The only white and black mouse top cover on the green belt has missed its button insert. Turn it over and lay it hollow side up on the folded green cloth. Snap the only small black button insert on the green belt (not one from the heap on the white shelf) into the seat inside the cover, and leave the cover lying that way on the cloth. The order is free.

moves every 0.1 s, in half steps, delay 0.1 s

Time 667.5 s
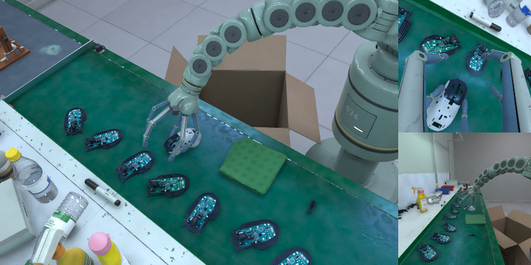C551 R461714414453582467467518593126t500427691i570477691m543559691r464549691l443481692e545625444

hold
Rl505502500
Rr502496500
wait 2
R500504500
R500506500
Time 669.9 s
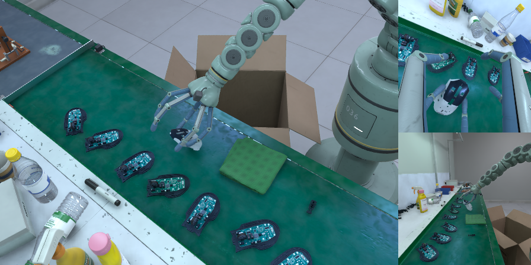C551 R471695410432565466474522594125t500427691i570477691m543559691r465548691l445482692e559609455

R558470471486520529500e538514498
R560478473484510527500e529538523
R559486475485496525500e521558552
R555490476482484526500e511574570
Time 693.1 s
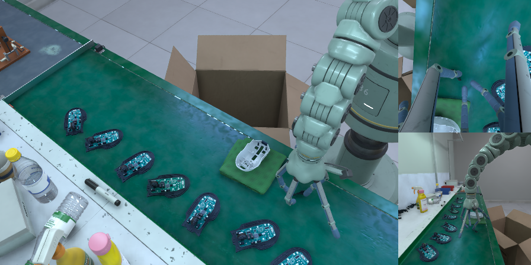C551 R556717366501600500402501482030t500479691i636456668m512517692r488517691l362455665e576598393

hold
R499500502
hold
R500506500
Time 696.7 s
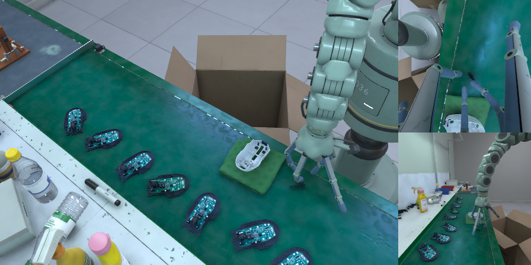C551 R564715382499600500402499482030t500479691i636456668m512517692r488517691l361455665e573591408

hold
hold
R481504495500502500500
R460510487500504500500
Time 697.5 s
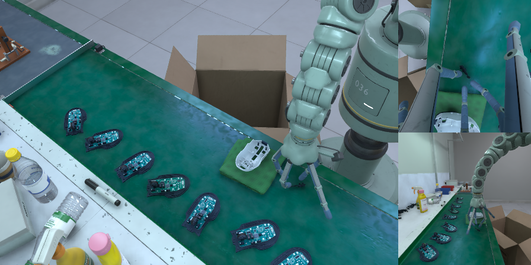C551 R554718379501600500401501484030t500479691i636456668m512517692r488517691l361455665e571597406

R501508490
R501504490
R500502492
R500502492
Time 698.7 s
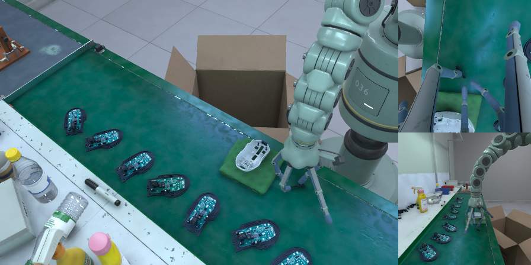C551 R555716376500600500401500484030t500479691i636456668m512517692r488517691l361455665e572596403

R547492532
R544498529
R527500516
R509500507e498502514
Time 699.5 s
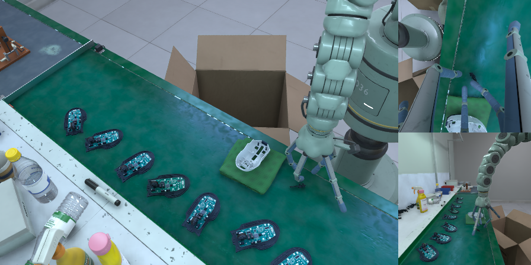C551 R564715382500600500401500484030t500479691i636456668m512517692r488517691l361455665e573592409

R472506490500504500500
R447512481500508500500
R443516480
R455516483
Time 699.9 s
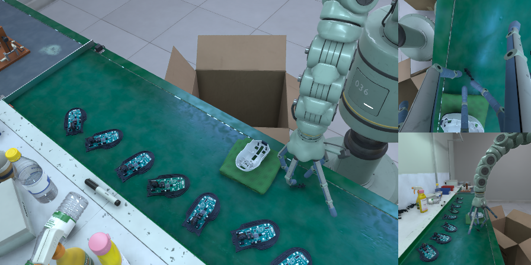C551 R558717380501600500401501487030t500479691i636456668m512517692r488517691l361455665e572595408

R473516486
R491518489
R498510491
R501506490
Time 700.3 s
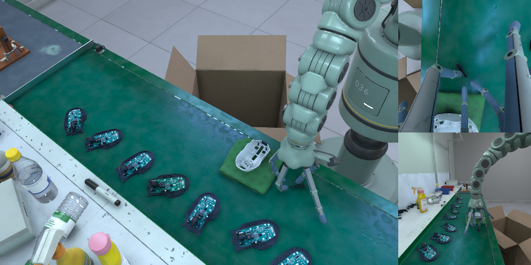C551 R553720378501600500401501487030t500479691i636456668m512517692r488517691l361455665e571599404

R501502490
R501500490
R501500490
R503500490
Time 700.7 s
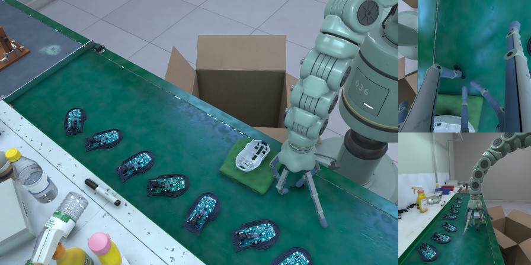C551 R553720376500600500401500487030t500479691i636456668m512517692r488517691l361455665e572600402

R502500492
R502500494
R501496496
R501490498
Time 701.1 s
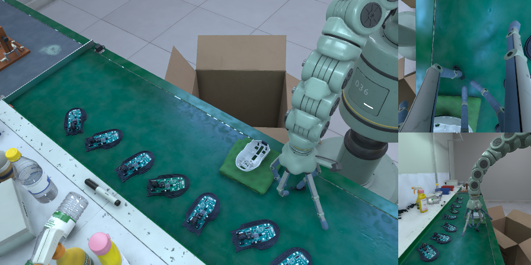C551 R553720374500600500401500487030t500479691i636456668m512517692r488517691l361455665e573600400

R500482500
R502476507
R521478521
R538484534
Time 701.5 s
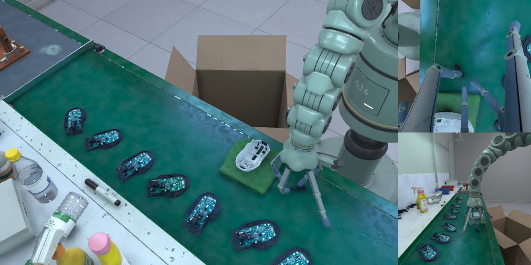C551 R554716375500600500401500487030t500479691i636456668m512517692r488517691l361455665e573597401

R546492536
R539498532
R523500521
hold
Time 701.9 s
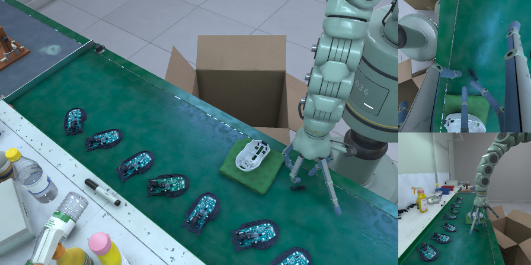C551 R563715382499600500401499487030t500479691i636456668m512517692r488517691l361455665e573592408

R500500500
hold
hold
R496506491t500505500i502499498m497496500r502497500
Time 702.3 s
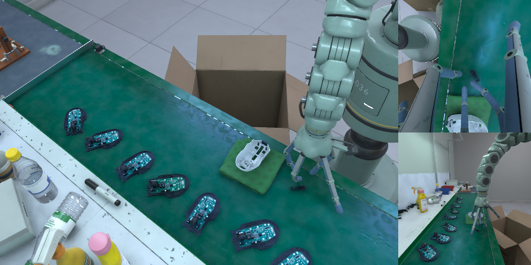C551 R563715382500600500401500487030t500479691i636456668m512517692r488517691l361455665e573592409

R495512482500502500500
R495518474t500504500r502497500
R497520474500502500500t500503499m498497499r502498499l501500501
R496520478t500509497i498501501m495493497r504494498l506502505
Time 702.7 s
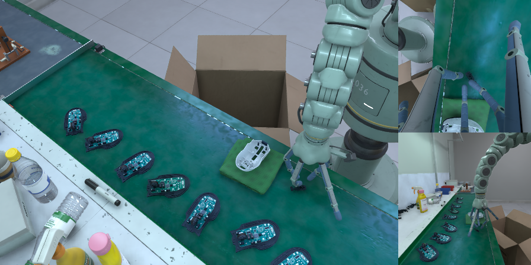C551 R562718378501600500401501488020t500485691i636456668m509513691r490514691l362455665e573596404

R497518489t500501500i502499498m499499500r500500501l501500500
R501516496t500496501i505498495m502502501r499501501l498499498
R500512500t500495502i505498495
R500506500i503499497
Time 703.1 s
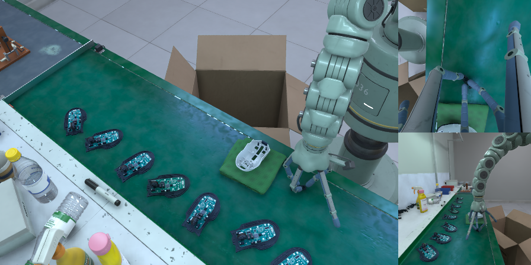C551 R562721376500600500401500489018t500485691i637456667m508512691r491513691l362455665e574598402

Ri503499497
hold
hold
Rt500505500i502499498m497496500r503496500
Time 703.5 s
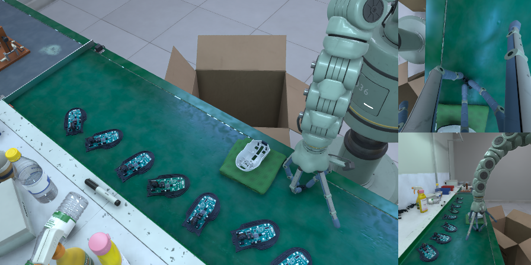C551 R562722376500600500401500489019t500484692i636456667m509513691r491513691l361455665e574599402

hold
Rt500502500m497496500r500501500
Rt500503498i500500499m499498499r502498498l502501502
Rt500507496i496501504m497496497r504495497l508503507
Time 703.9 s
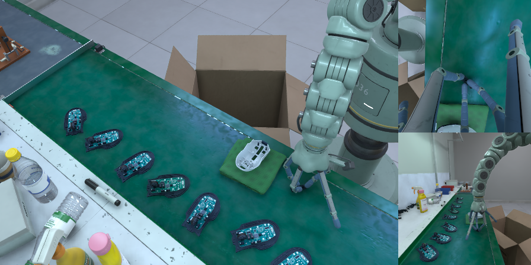C551 R562721376500600500401500489013t500488692i638455666m507510692r491512691l362455665e574599402

Rt500505497i493502506m498498498r503496498l509503508
Rt500502500i495502504r502497500l509503507
Ri496501503m499499500l509503507
Ri495502504r502498499l508503506
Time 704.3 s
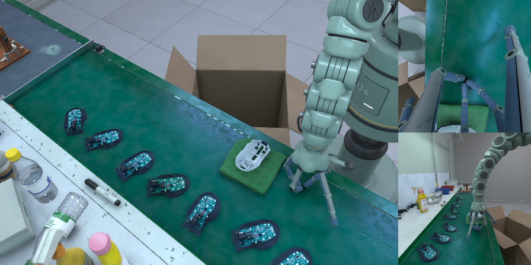C551 R562722376500600500401500489009t500491690i629458674m506508690r493510691l373459675e574599402

Rt500503499i494502504l507502505
Rr502497499l505502503
Ri496501503m499498500
Ri495502503l502501501
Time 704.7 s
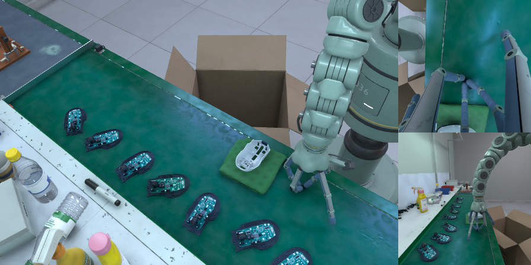C551 R562721376500600500401500489008t500491690i622460679m506508691r493509691l382462681e574599402

hold
Rm499498499
R500500500i499500501
Rt500502499
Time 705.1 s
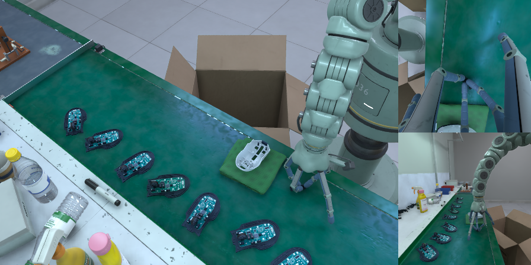C551 R562721376500600500401500489008t500491690i617462681m506508691r493509691l383462681e574599402

Rr503497498
R500500500i500500499
Ri501500499l499500500
Rt500503499r501498500
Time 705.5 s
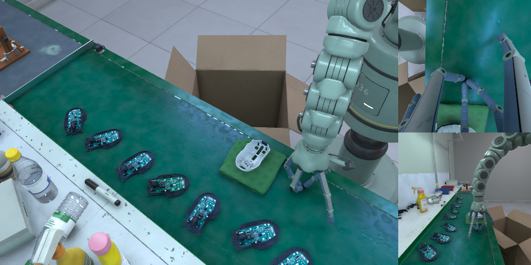C551 R562721376500600500401500489007t500491690i617462682m506508691r494508690l383462681e574598402

R500498500
hold
hold
Rt500502499m499498499
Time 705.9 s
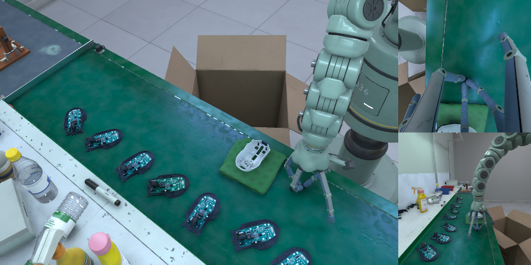C551 R562721376500600500401500489006t500492690i618462681m505508690r494508691l382462681e574598402

Rl501500500
hold
hold
R500500500
R500498500l499500500
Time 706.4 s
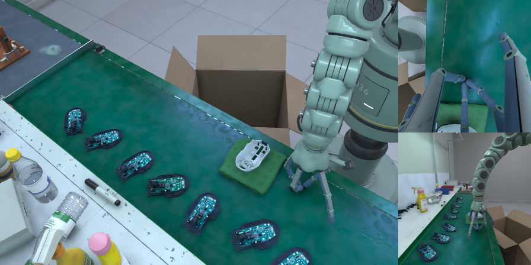C551 R562721376500600500401500489005t500493690i618462681m505507690r494508691l383462681e574598402

R500494500
R500490500t500501500i499500501r502498499l501500500
R500480500t500502500i498501502m498498500r502497499l503501501e504490514
R500472500i495502503m498497499r503497498l504501502e504482516
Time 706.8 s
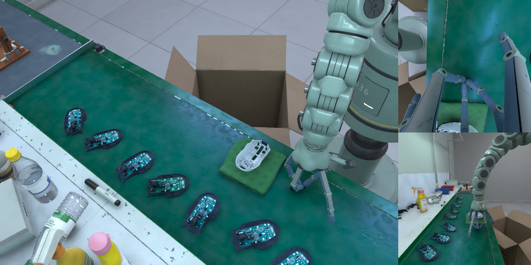C551 R562719376500600500401500489004t500495689i618462681m505507690r494508691l383462682e574597402

R502466501l505502503
R500464500i496501502l505502503
R500468500t500501499i497501502
R499476502i497501502l502501501
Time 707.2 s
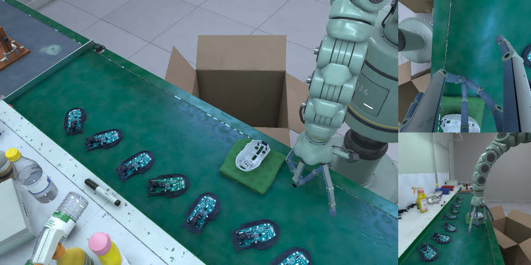C551 R562712376500600500401500489003t500496689i612464685m505506690r494508691l389464685e575592405

R500488500
Rl501500501
Ri499500500l501500501
hold
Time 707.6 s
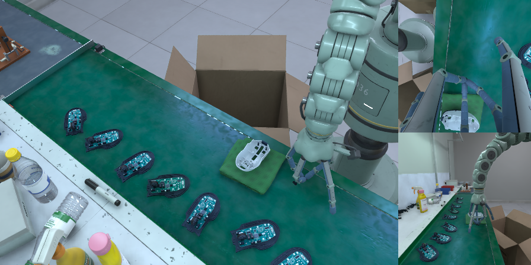C551 R562710376500600500401500489002t500496688i610464686m505506690r494508691l390464686e575590406

hold
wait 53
R487494511500496500500
R471486521501492498500
R455478533502490494500
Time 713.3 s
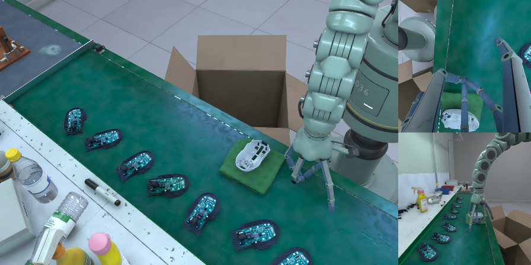C551 R560709377500600500401500487002t500496689i609465686m505506690r494508691l391465686e574590407

R448476537504488495500
R441476539503486497500
R442480542505484495500
R439486541504484495500
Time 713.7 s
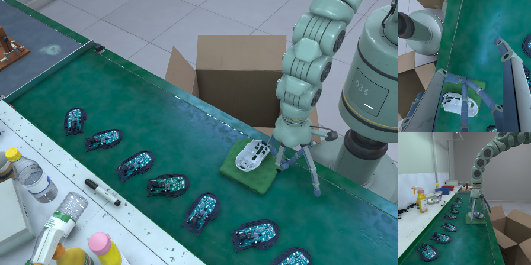C551 R549704385504600502403505477002t500496688i609465686m505506690r494508691l391465686e570589413

R441494541505484495500
R441500541505484495500
R443504540505484495500
R449512533505486497500
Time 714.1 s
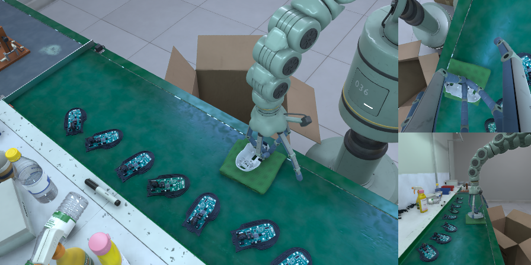C551 R537703394509600505406510467002t500496688i609465686m505506690r494508690l391465686e566592413

R461516526502490499500
R477522516502494501500
R489526509
R497526503
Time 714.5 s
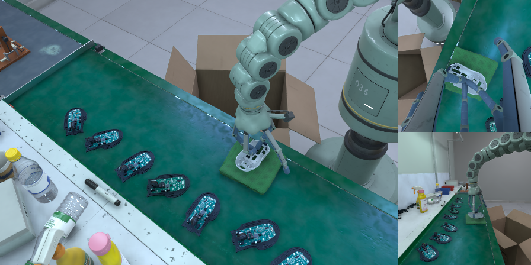C551 R530706400510599507409512461002t500496688i609465686m505506690r494508690l391465686e561597411

R498522501
hold
R501504498
hold
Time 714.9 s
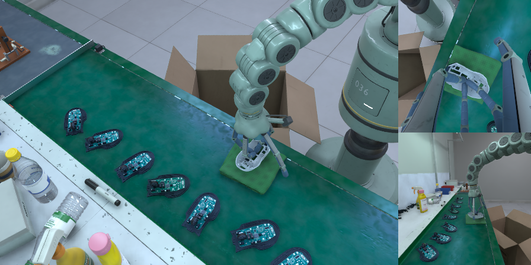C551 R530710400510599508409512461002t500496688i609465686m505506690r494508690l391465686e561600410

hold
hold
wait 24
R503504503
R505512505
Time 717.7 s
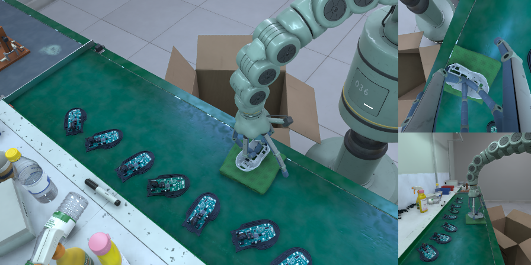C551 R530710400509599507409511461002t500496688i609465686m505506690r494508690l391465686e561600410

R505516505
R503516503
R501510502
hold
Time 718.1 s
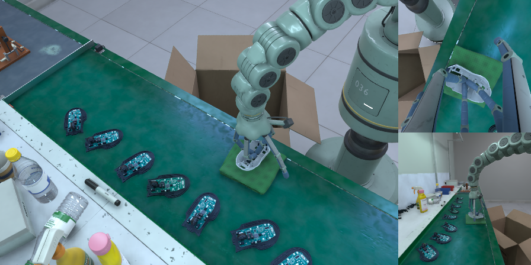C551 R531713401509599507409512461002t500496688i609465686m505506690r494508690l391465686e560602410

hold
hold
hold
hold
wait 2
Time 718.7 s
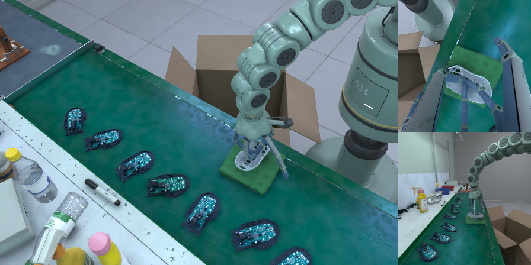C551 R531714401509599507409512461002t500496688i609465686m505506690r494508690l391465686e560602410

hold
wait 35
R500492500
R501478498
R502460499
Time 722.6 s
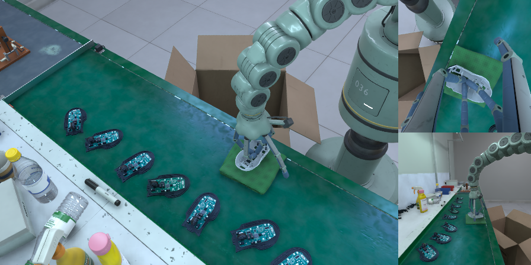C551 R530712401509599507409511461002t500496688i609465686m505506690r494508690l391465686e560602410

R505448495501502498500
R520458481501510498500
R536476460502520499500
R549494445504526499500
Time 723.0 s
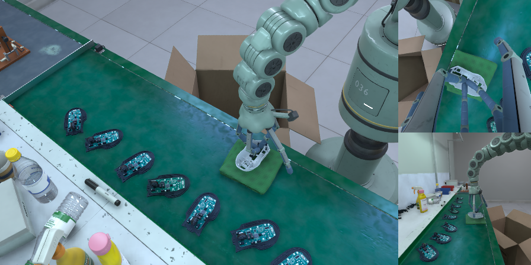C551 R534704398510599507407512465002t500496688i609465686m505506690r494508690l391465686e562595412

R555504439504530499500
R557506437504532499500
R559506438502532499500
R557510439502532499500
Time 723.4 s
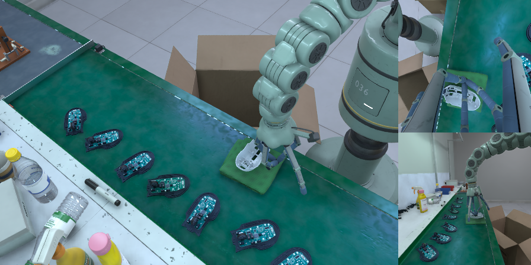C551 R545704385512599508402513487002t500496688i609465686m505506690r494508690l391465686e568594404

R553514444502532499500
R539528457502522499500
R524542474500512500500
R512552489
